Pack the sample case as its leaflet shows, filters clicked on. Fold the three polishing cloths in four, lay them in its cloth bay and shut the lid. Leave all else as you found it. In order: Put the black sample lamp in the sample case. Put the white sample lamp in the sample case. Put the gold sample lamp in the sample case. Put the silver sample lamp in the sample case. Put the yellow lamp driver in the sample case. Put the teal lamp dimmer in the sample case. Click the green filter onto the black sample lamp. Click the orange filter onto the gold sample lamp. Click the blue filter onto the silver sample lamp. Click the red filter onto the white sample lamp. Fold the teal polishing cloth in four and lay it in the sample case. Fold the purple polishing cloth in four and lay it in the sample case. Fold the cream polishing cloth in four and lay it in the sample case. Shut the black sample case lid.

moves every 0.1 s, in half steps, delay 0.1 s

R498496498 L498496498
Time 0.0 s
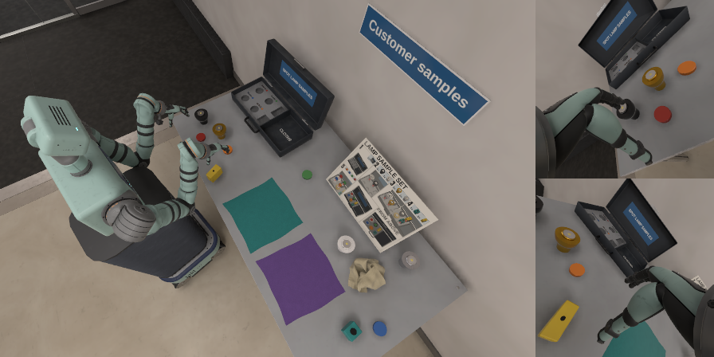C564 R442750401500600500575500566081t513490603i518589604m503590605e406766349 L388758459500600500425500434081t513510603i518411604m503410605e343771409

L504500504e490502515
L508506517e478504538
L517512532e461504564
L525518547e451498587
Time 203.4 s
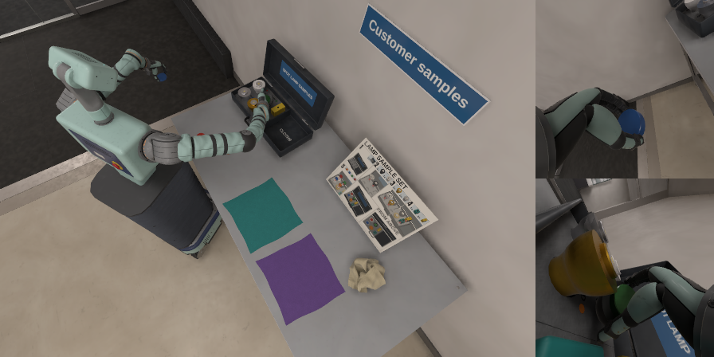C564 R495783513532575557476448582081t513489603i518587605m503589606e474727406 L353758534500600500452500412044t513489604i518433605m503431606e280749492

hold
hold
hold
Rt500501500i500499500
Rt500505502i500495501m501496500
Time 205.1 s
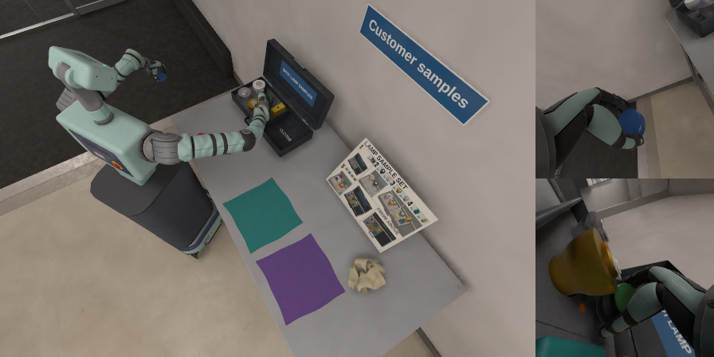C564 R495783514532576557476448582071t513497605i518582606m503578605e474727406 L353758534500600500452500412044t513489604i518433605m503431606e280749492

Rt500520502i500488502m500492500
Ri499489501m500491499
hold
hold
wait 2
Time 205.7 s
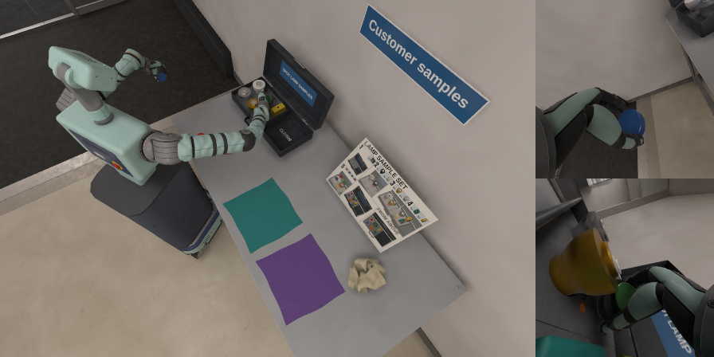C564 R495783513532576557476448582068t513498606i518579607m503578605e474727406 L353758534500600500452500412044t513489604i518433605m503431606e280749492

R496494498500502500500
R498490500498502502500
R498486500498504504500
R494480503497504506500
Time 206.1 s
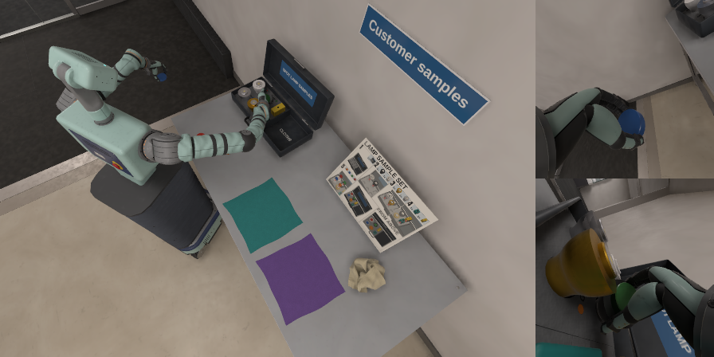C564 R496782514532577555478449583068t513499606i518580606m503578605e474728405 L353758534500600500452500412044t513489604i518433605m503431606e280749492

R483476510497502506500e483544492
R494476501497506506500e469572485
R509484491495510508500e473558491
R511486495495510510500e481528504
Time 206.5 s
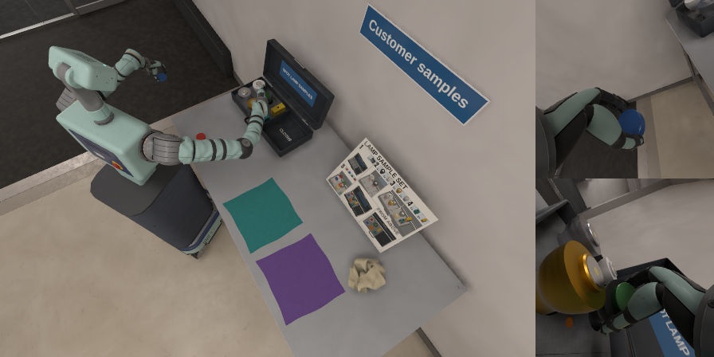C564 R495778514530580551485451586068t513499606i517580606m503578605e469739402 L353758534500600500452500412044t513489604i518433605m503431606e280749492

R504488502495510510500t499517501e487514511
R500490502493512509500e489510513
R500490502493510509500
R500488502493510507500
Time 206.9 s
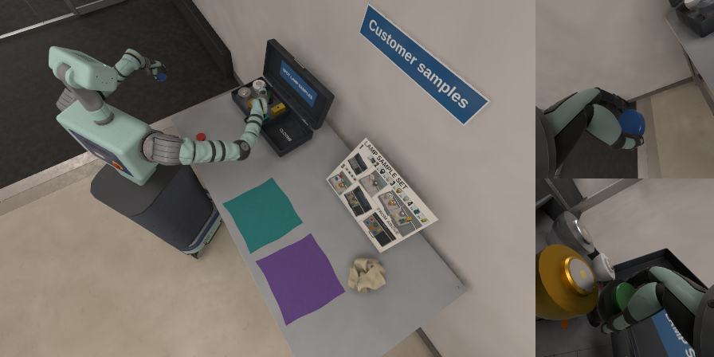C564 R496777515527585545495455589067t512499606i517579607m503578605e467742404 L353758534500600500452500412044t513489604i518433605m503431606e280749492

R498490502493510507500
R500490504495510510500
R502492504495510510500
R500492502493510509500
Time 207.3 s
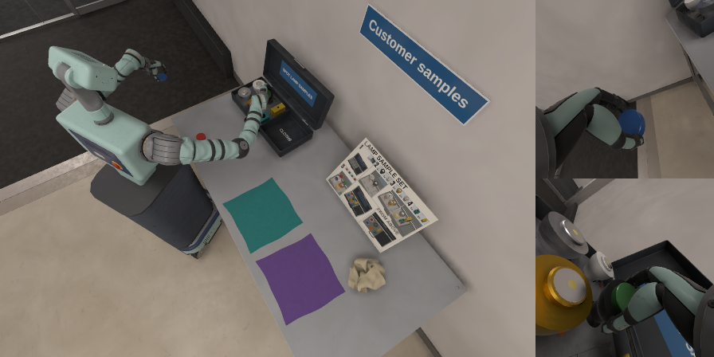C564 R496776516524589539505459591067t512499606i517579607m503578605e466742407 L353758534500600500452500412044t513489604i518433605m503431606e280749492

R500492502493510509500
R500492502493510507500
R500492502493510507500
R500492504493510509500
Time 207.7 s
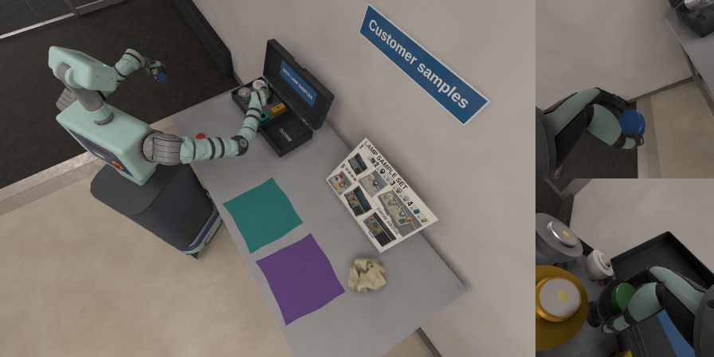C564 R496775516521592532514465593067t512499606i517579607m503578605e465741410 L353758534500600500452500412044t513489604i518433605m503431606e280749492

R500494504493510509500
R500494502493510509500
R502494502493510509500
R502494502495508508500
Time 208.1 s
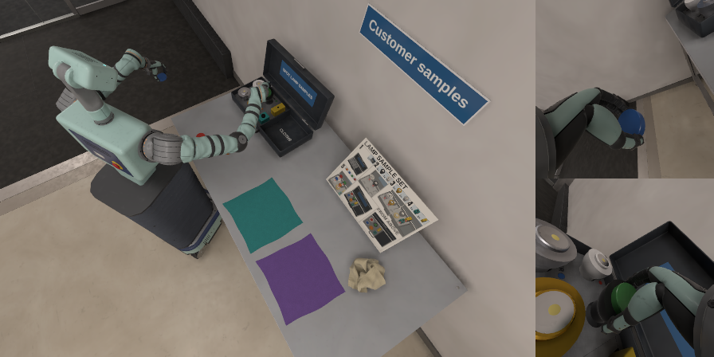C564 R497775517516595525524472593067t512499606i517579607m503578605e464739414 L353758534500600500452500412044t513489604i518433605m503431606e280749492

R502494502495508508500
R500494502493510509500
R500496502491512507500
R502494502491512505500
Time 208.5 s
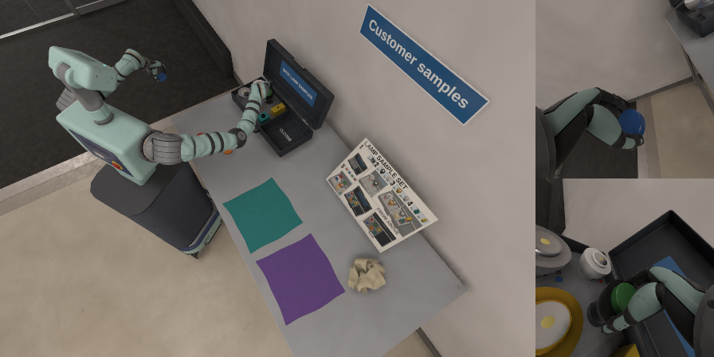C564 R497775518512597519532478592067t512499606i517579607m503578605e463737418 L353758534500600500452500412044t513489604i518433605m503431606e280749492

R502496502491510505500
R502494504493510505500
R502496502493510507500
R502496502491512507500
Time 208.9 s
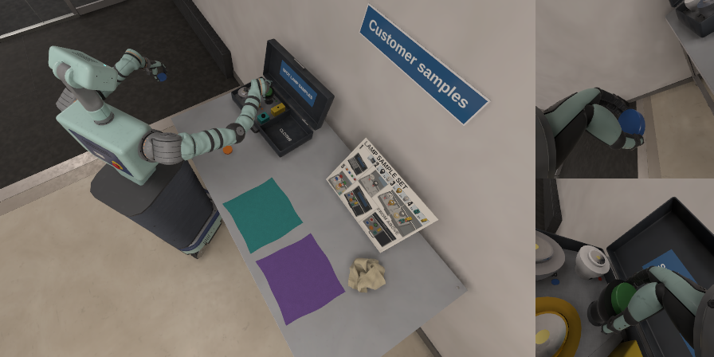C564 R498775519508599513540485590067t512499606i517579607m503578605e461734422 L353758534500600500452500412044t513489604i518433605m503431606e280749492

R502496502491512505500
R502496502491510505500
R502496502491510505500
R502496502493510505500
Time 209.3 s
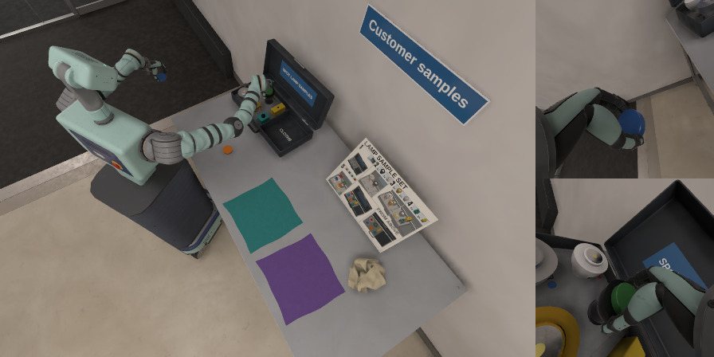C564 R498775520504600505548494587067t512499606i517579607m503578605e459730428 L353758534500600500452500412044t513489604i518433605m503431606e280749492

R502496500493510505500
R502496500493510505500
R500496500496506504500
hold
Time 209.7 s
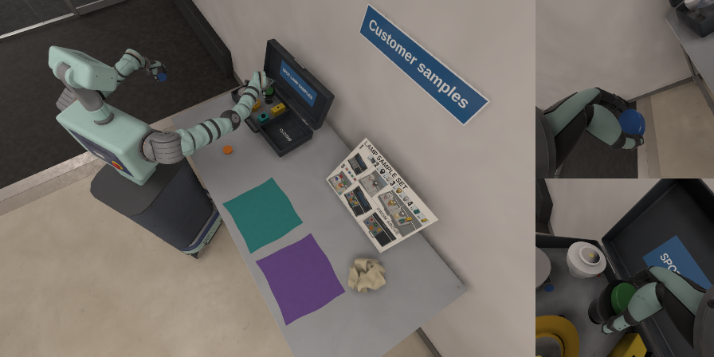C564 R499775521500600500554499584067t512499606i517579607m503578605e457726433 L353758534500600500452500412044t513489604i518433605m503431606e280749492

R498496496500502500500
hold
hold
hold
hold
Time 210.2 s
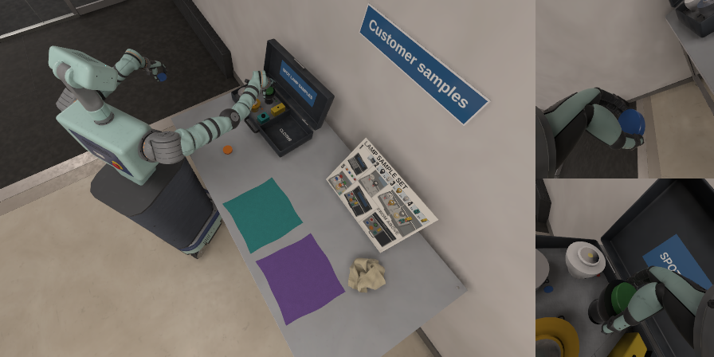C564 R499775521500600500555500584067t512499606i517579607m503578605e456726433 L353758534500600500452500412044t513489604i518433605m503431606e280749492

hold
R499496494
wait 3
Rt501516501m501491500
R498498496
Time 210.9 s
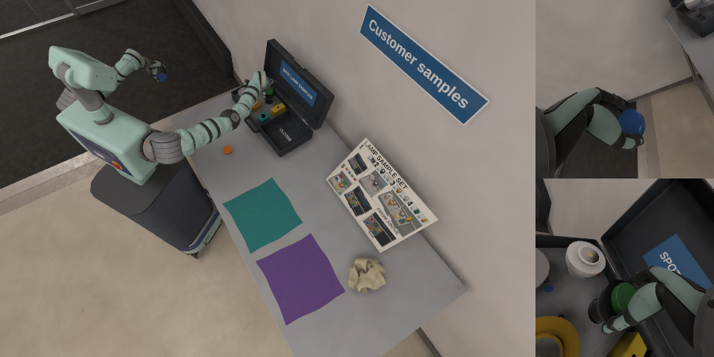C564 R499775520500600500555500584067t512499606i517579607m503578605e457726433 L353758534500600500452500412044t513489604i518433605m503431606e280749492

R498502496500500498500
R498506496
R496508496
R496508498
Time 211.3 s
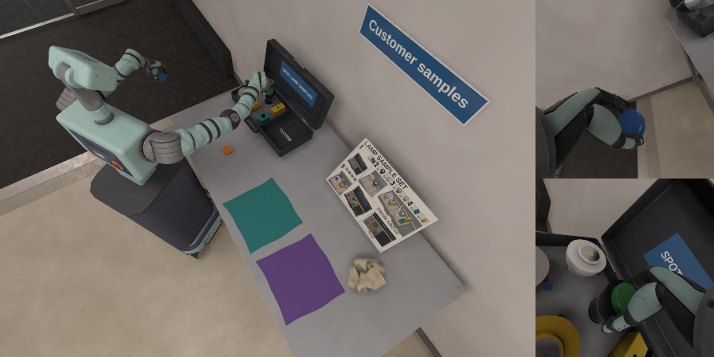C564 R499777520501600500555499584067t512500605i518579607m504578606e456727433 L353758534500600500452500412044t513489604i518433605m503431606e280749492

R498508498
R498506496
R496506496
R496506496
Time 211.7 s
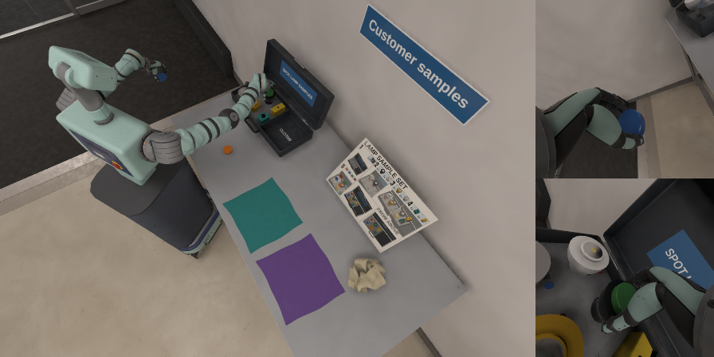C564 R499780520501600500555499584067t512500605i518579607m504578606e455727434 L353758534500600500452500412044t513489604i518433605m503431606e280749492

R498506496
R498506496
R496506496
R496506496
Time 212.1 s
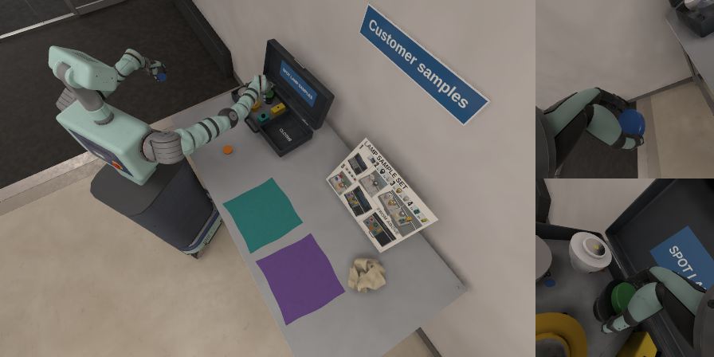C564 R499782520501600500555499584067t512500605i518579607m504578606e454727435 L353758534500600500452500412044t513489604i518433605m503431606e280749492

R498502496
R499504494 Lt499483497m500507498
hold
R500498496
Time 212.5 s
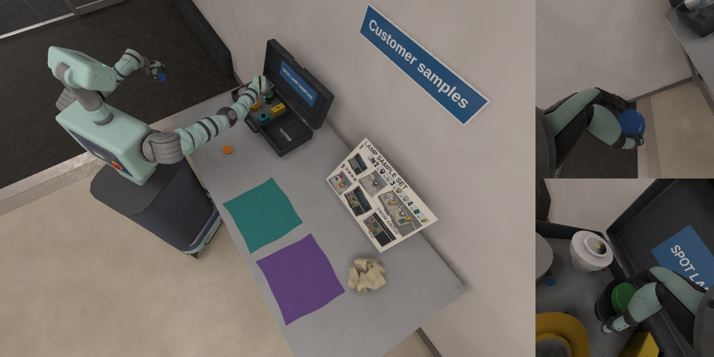C564 R499783520501600501555499584067t512500605i518579607m504578606e453726436 L353758534500600500452500412044t512489604i518433605m503431605e280749492

R498496496
hold
R499498494
Lt502482497
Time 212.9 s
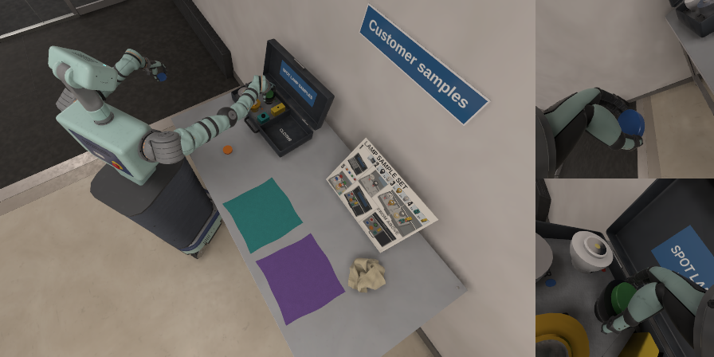C564 R499782521501600500555499584067t512499605i518579607m504578606e454726435 L353758534500600500452500412044t511489604i518433605m503431605e280749492

hold
Rt501514502i499492501m500492500
Rt500506501i500496501m500496500
Rt500501500i500501500m500501500
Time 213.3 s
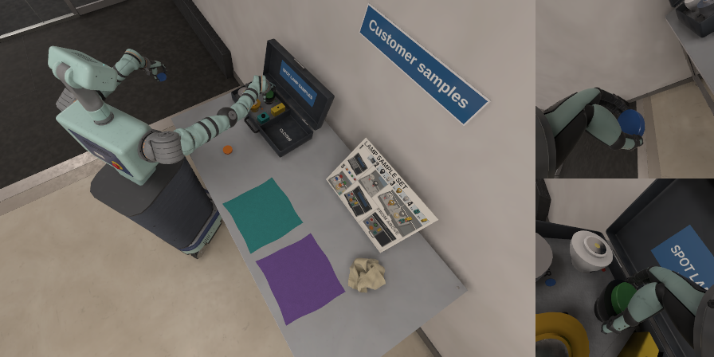C564 R499782521501600500555499584067t512499605i517579607m503578606e454726435 L353758534500600500452500412044t512489604i518433605m503431605e280749492

Rt499500500
Rt500499500i500501500m500502500
Rt500499500i500501500m500502500
Rt500498500i500503500m500504500
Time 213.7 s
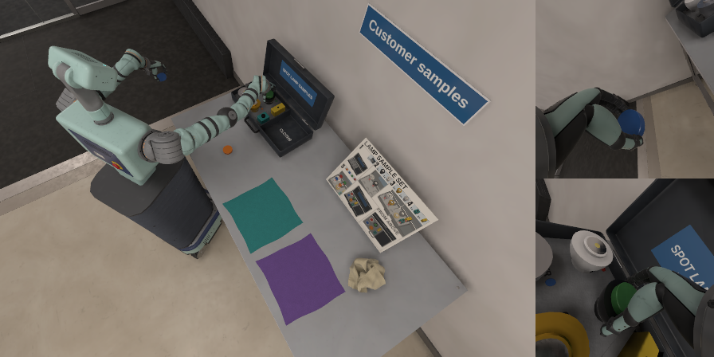C564 R499783520501600500555499584073t512496605i518582606m503580606e454726435 L353758534500600500452500412044t512489604i518433605m503431605e280749492

Rt501496499i500505499m500509500
Rt501494498i500506498
Rt501494498i500506498 Lt503482497m501506499
Rt500497499i500503499
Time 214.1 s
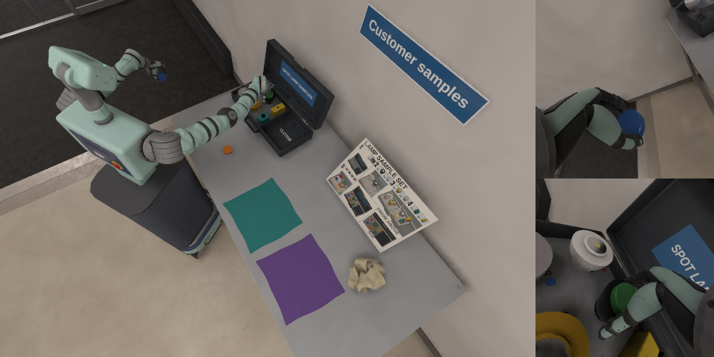C564 R499783520501600500555499584081t513491604i518588605m503588606e454726435 L353758534500600500452500412044t512489604i518433605m503431605e280749492

hold
hold
hold
hold
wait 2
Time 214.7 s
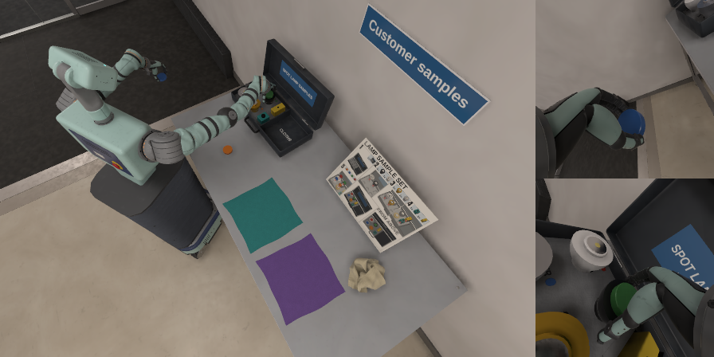C564 R499783520501600500555499584081t513489603i518589604m503589606e454726435 L353758534500600500452500412044t514489604i518433605m503431605e280749492

hold
R497488494
R497478494
R496466496
R498458496
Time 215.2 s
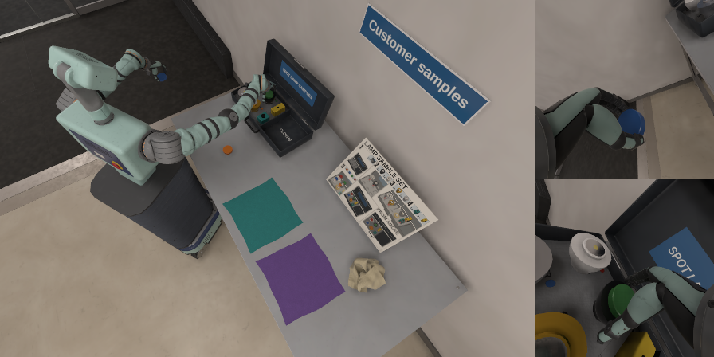C564 R499779520501600500555499584081t513489603i518589604m503589606e456727433 L353758534500600500452500412044t514489604i518433605m503431605e280749492

R497456494500502500500 Lt500483497
R495462491
R495472491500502502500
R495480493
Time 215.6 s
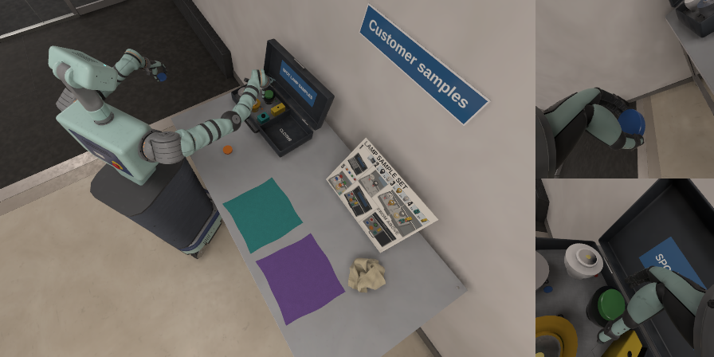C564 R498772519501600500556499583081t513489603i518589604m503589606e458727431 L353758534500600500452500412044t513489604i518433605m503431605e280749492

hold
hold
hold
Rt500510501i500495501m500496499
hold
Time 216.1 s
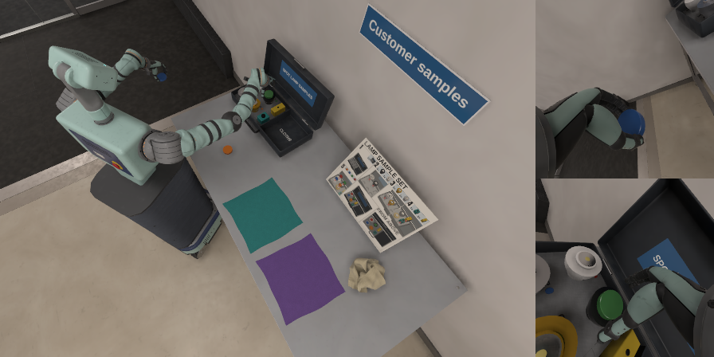C564 R498771519500600500556500583081t513491604i518588605m503588605e459727430 L353758534500600500452500412044t513489604i518433605m503431605e280749492

Ri500495501m500496500
Rt500506500i500494500m500494500
Rt500507500m500494500
Rt500507500i500495500m500495500
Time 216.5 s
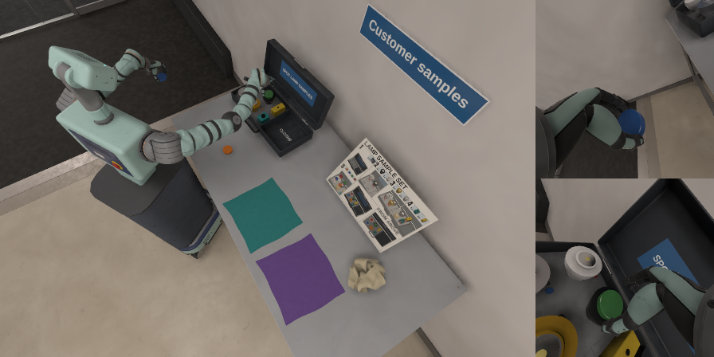C564 R498771519500600500556500583066t513502604i518580605m503581605e459727430 L353758534500600500452500412044t513489604i518433605m503431605e280749492

Rt500507500i500495500m500495500
Rt500507500i500495500m500495500
Rt500506500i500495500m500495500
Rt500505500i500495500m500495500
